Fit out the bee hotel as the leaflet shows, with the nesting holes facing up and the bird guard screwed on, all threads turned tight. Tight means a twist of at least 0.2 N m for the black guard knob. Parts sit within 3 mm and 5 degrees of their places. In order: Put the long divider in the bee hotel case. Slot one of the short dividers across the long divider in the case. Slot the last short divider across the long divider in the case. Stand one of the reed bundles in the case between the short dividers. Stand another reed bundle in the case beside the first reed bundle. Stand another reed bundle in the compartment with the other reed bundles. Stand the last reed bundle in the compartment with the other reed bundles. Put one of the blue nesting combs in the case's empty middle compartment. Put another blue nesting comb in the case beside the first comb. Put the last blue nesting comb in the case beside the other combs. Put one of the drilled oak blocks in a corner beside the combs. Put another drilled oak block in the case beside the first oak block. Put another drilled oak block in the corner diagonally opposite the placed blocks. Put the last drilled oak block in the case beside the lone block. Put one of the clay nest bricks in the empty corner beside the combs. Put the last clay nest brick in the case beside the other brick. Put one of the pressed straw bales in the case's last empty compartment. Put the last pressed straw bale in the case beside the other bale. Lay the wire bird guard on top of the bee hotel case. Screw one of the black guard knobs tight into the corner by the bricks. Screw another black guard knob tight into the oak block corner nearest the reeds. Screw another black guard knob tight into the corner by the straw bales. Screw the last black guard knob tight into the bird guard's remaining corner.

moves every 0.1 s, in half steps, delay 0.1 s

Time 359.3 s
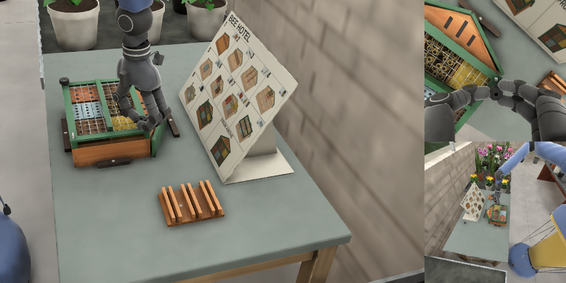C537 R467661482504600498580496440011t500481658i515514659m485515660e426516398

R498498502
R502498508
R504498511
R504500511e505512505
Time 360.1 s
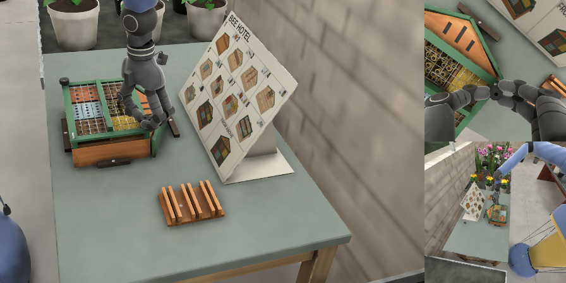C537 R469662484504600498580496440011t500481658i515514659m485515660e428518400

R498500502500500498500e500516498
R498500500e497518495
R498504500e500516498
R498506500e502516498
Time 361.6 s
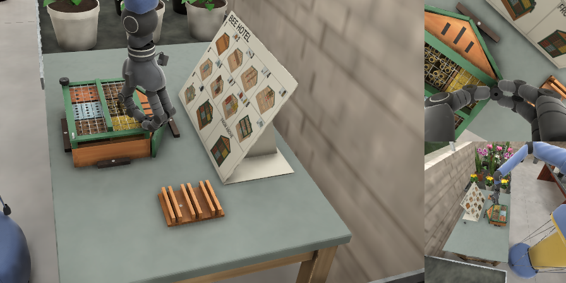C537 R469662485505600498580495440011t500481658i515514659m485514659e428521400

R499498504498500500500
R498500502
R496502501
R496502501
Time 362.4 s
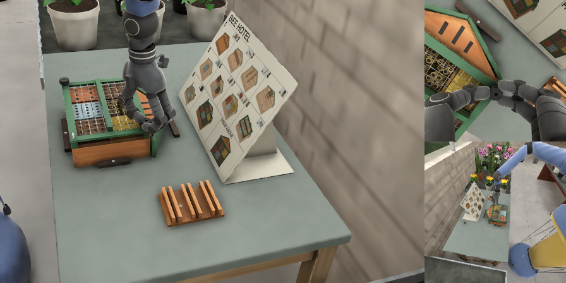C537 R469665485504600497580495440011t500481658i515514659m485514659e429522401

R498506500
R498496500t500513494i500490495m500487494
Rt500514493i500489494m500487493
hold
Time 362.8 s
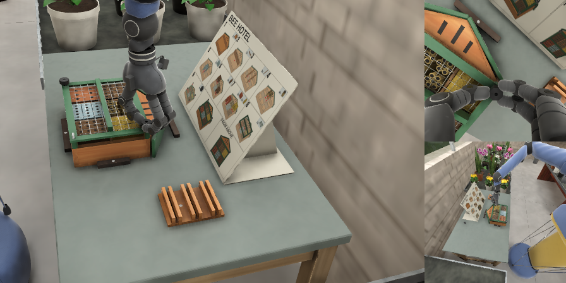C537 R469665485504600497580495440011t500481658i515514659m485514659e429522402

hold
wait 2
R498498500500520500500
R498498500500542500500t500513494i500490495m500488493
R498498500500568500500t500511495i500491496m500489494
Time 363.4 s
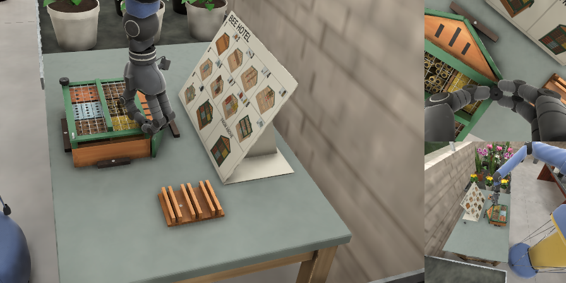C537 R469665485504600497574495432011t500481658i515514659m485514659e429522402

R498498500502588500500i500492496e500510500
R498498500502596500500t500510496m500490495
R496498501500596500500t500509496i500493496
R496498501500596500500m500491495e503508503
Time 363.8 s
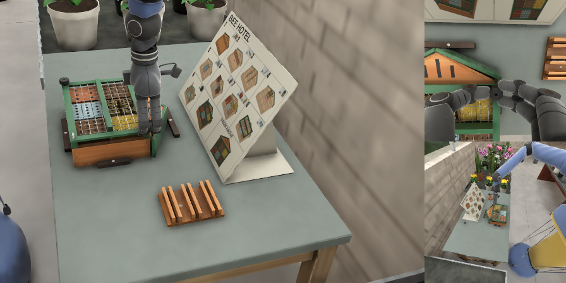C537 R469665485502600497518496402011t500480658i515514660m485514659e429524402

R496498501500598500500
R496498499500598500500t500508496
R496498499500596500500
R494498501502596500500e494508493
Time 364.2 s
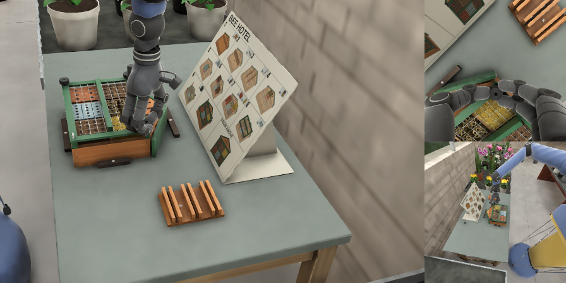C537 R470665485499600497448497415012t500480658i515514659m485514659e429526402

R494498501502596500500
R494496501500598500500
R494496501500598500500t500510496
R496498501502596500500e492504490
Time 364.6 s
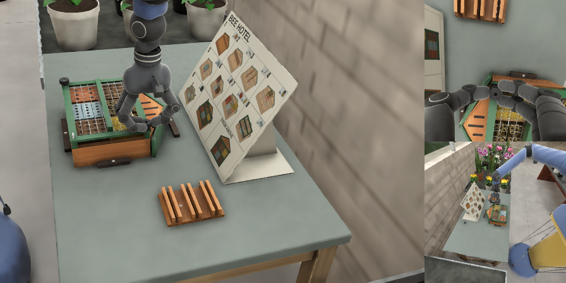C537 R469665485498600499404498471012t500480658i515514659m485514659e428528400

R494498501502596500500
R495496503500598500500
R495498503500598502500
R497498503502596502500
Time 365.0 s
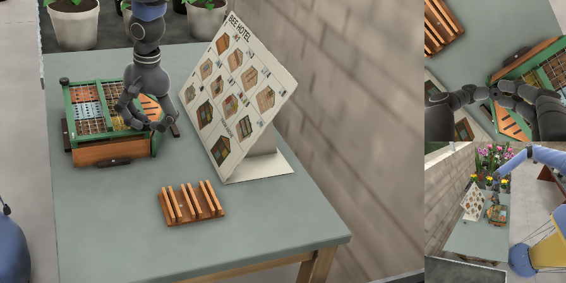C537 R469665485499600501410498543012t500480658i515513659m485514659e426529398

R497496503502596500500e489508488
R497498503502598500500
R497498503502596500500e495502495
R497496503502594500500
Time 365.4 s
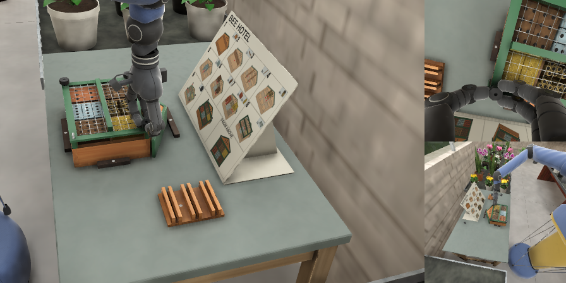C537 R469666485500600504461497592012t500480658i515514659m485514659e424531395

R497498503502592500500
R497498503500592500500
R497498503500592500500
R497498503502594500500e497504497
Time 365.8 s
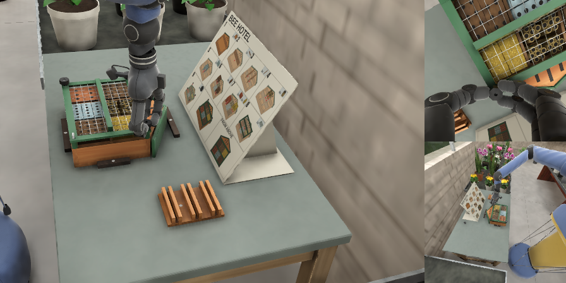C537 R469666485503600503529496596012t500480658i515514659m485514659e423533394

R498498502502594500500
R498498502502594500500
R498498502502594500500
R498498502502592500500e503506505
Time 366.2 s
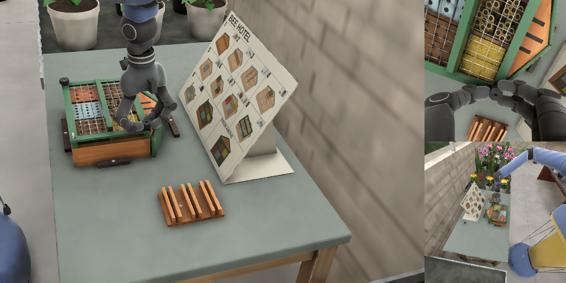C537 R469666485505600502584495554012t500480658i515514659m485514659e422534394

R498498500500594500500
R498498500500594500500
R498498500500578500500e506504507
R498498500500542498500
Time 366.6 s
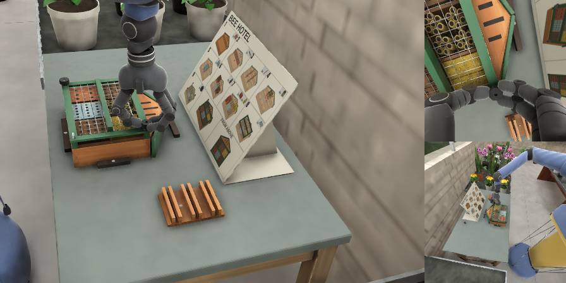C537 R469666485505600499599495489012t500480658i515514659m485514659e423535395

R498498500500514498500
hold
hold
R498496500500494500500t500506497i500496498m500494497
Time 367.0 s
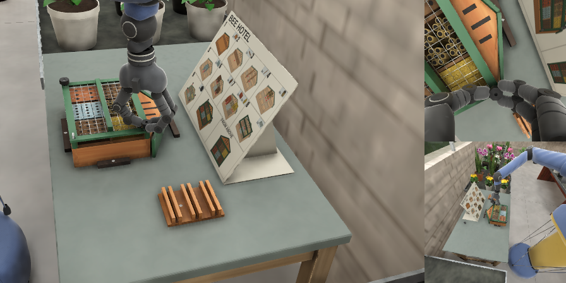C537 R469666485505600499597494477012t500480658i515514659m485514659e424535396

R498496500500488500500t500501500i500499500m500499500
R498496500500474500500t500499500i500501500m500501500
R498496500500456500500t500498500i500502500m500503500
R498496500500432500500t500497500i500504500m500504500
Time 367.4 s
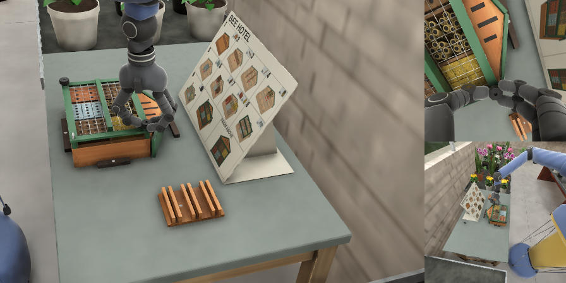C537 R469665485505600499600495491014t500478658i515515660m485515660e423535396

R498496500500416500500t500494501i500508500m500508500
R496496501500410500500t500494501i500509500m500508500e497492497
R497496503498408500500t500496500i500506500m500505500
R497496503498406498500t500501499i500502500
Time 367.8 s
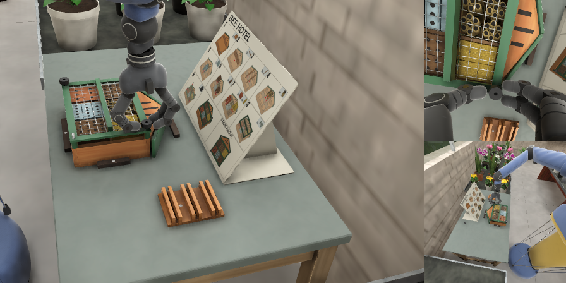C537 R469665485504600502586495551028t500472659i515523660m485523660e423534394

R498496500500406500500
R498496500500408500500e500492498
R498496500498408500500
R496496501498406500500
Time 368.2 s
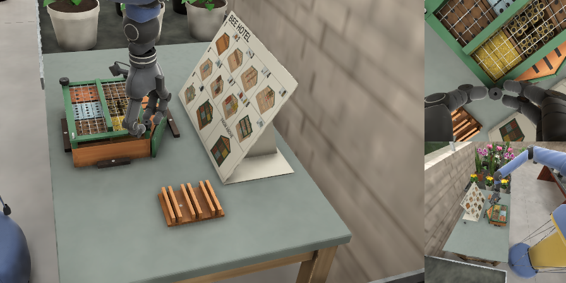C537 R469665485503600503532496594028t500474658i515524660m485524660e422533394

R496498501498404500500e505494505
R498498500498404498500
R498496502498402498500
R498496502498404498500e508494509
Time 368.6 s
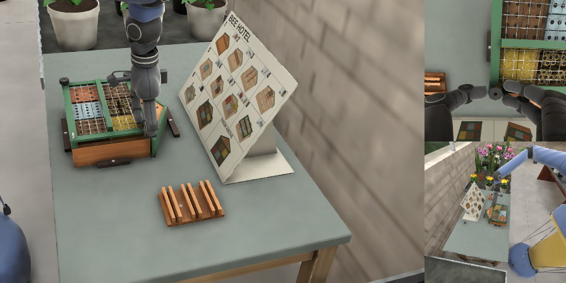C537 R469665485501600502462498592027t500474658i515524660m485524660e424531396

R498496500498404498500
R496496501498402500500
R496496501498404500500e508494509
R498496502498404498500
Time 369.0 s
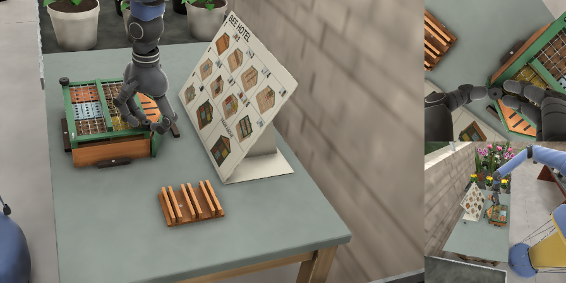C537 R469665485499600501410499544027t500474658i515524660m485524660e425530397

R498496502500404498500
R497498503500404498500e506494507
R496498501498404498500
R497496503498404498500
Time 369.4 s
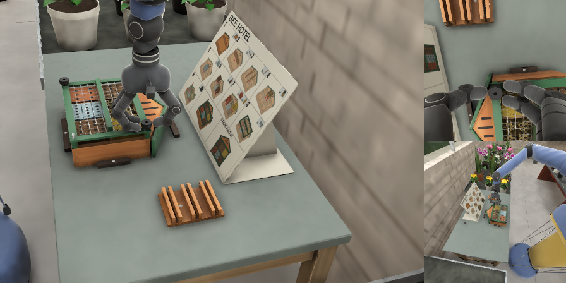C537 R469665485500600500404500473027t500474658i515524660m485524660e427528398

R496496501500404500500e503494503
R498496500500404500500
R498496500500402498500
R494498501500402498500e503492503
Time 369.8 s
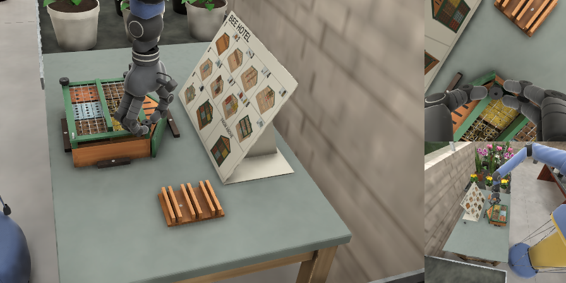C537 R469665485501600499447500415027t500474658i515524660m485524660e427527400

R496496501500406498500
R498494502500404500500
R496496501498404500500
R496498501500404498500e500492500
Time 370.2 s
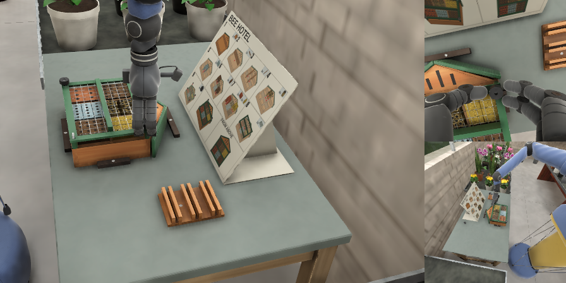C537 R469665486502600499516499401027t500474658i515524660m485524660e428525400

R496496501500404500500
R496496501500402500500
R496498501500424500500
R498496500500464500500
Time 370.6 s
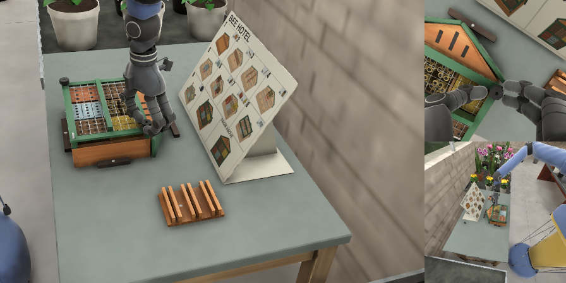C537 R469665485502600500576499436027t500474658i515524660m485524660e428523400

hold
hold
hold
Rt500506500i500495500m500495500
R496498501500506498500
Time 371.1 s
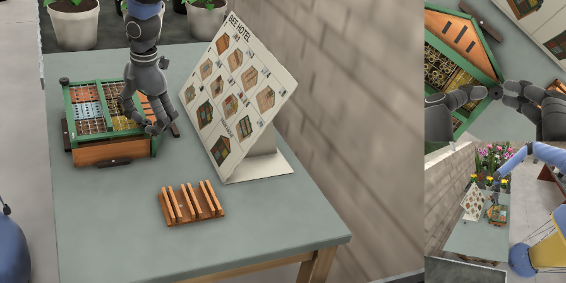C537 R469665485502600500581499442027t500474658i515524660m485524660e428523400

R496500501500514500500i500495500
R498498500500528500500t500498500i500495500m500495500e503502503
R498498502500556500500i500495500m500495500
R498496502500580500500t500501499i500499499m500499499
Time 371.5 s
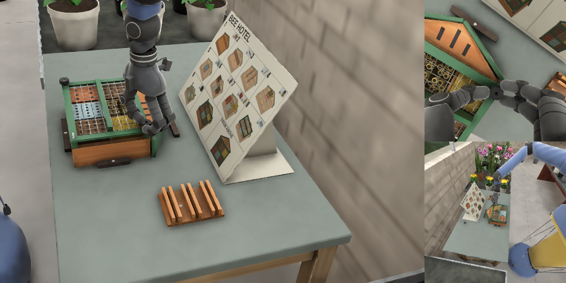C537 R469665485502600500571499429018t500478658i515518660m485518660e428523400

R496496501502592500500t500508496i500495497m500495497e497508497
R496498501502596500500t500514493i500491494m500491494
R496496501500596500500t500513493m500489494
R496496501500594500500t500513494i500489495m500489495
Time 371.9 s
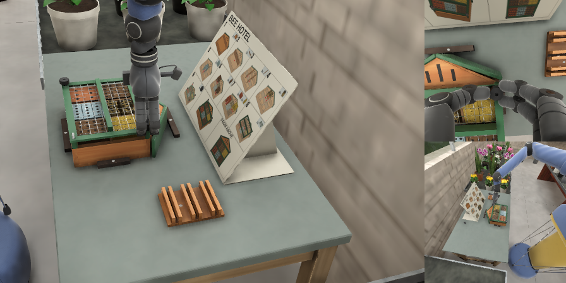C537 R469666486502600500510500400013t500481657i515515658m485516659e427525400

R496496501500594500500e500504498
R496494499502596500500t500511495i500490496m500490496
R496494501502596500500i500491496m500491496
R494496499500596500500t500510495i500492496m500492496
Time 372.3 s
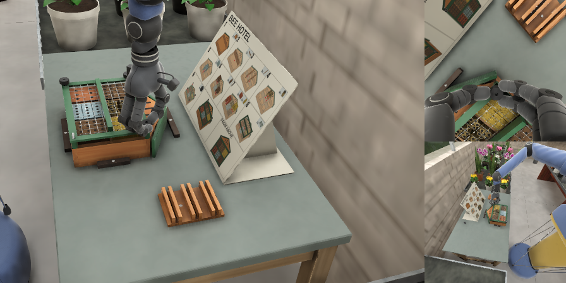C537 R470665486502600500442501418012t500481657i515515659m485516659e427526399

R494496501500594500500t500509496i500492497m500492497e500506500
R494496501500594500500i500493497m500493497
R494496501502596500500t500508496i500494497
R494496501502594500500m500494497
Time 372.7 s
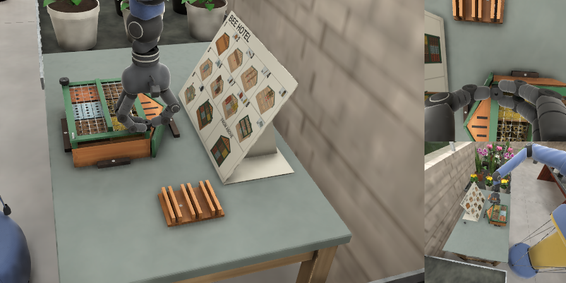C537 R470665485501600499403501476012t500481658i515515659m485516660e427528399

R494496501500594500500t500508496e500504500
R495496503500594500500i500495497
R495496503500594500500m500495498
R495496503502596500500i500495498
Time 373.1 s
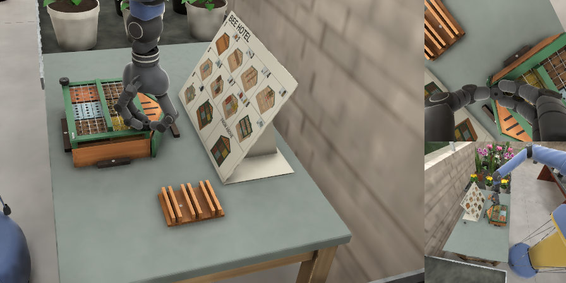C537 R470665485501600500411501546013t500480658i515515659m485516660e426529398

R495496503502594500500t500507497e498508498
R495496503500594500500
R495496503500594500500
R497496503502596500500e498504498
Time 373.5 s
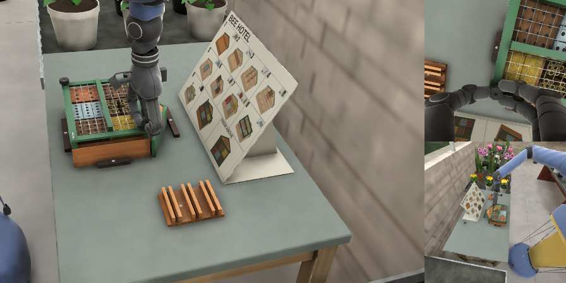C537 R469665485501600500462500593013t500480658i515515659m485516660e425531397

R497496503502594500500
R497496503500594500500
R497496503500594500500
R497496505502596500500
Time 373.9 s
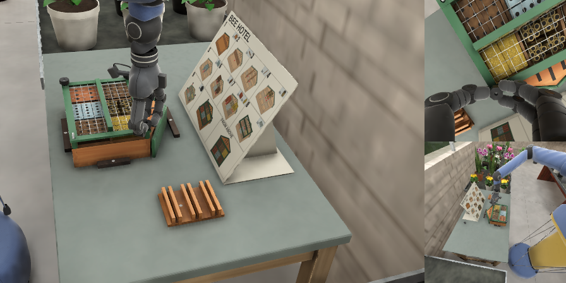C537 R469665485501600500532500595013t500480658i515515660m485516660e424532396

R497496505502594500500e497502497
R497496503500596500500
R498496502500596500500
R498496502502594500500
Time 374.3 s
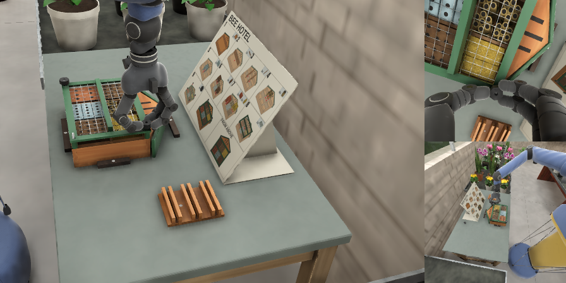C537 R469665485502600500587499550013t500480658i515515660m485516660e424534396

R498496502502594500500e498506498
R498496502500594500500
R498496502500574500500
R498496500500536500500
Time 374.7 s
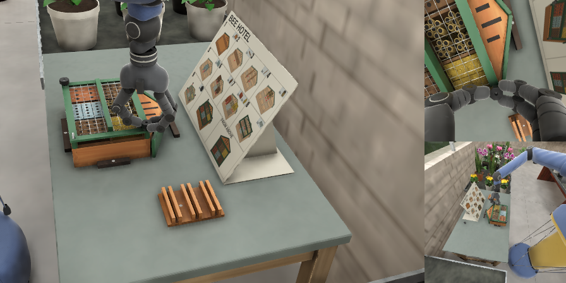C537 R469665486502600500599498483013t500480658i515515660m485516660e424535396

hold
R498496500
hold
Rt500503498i500498499m500498499
R498494500500494500500t500499500i500499500m500499500
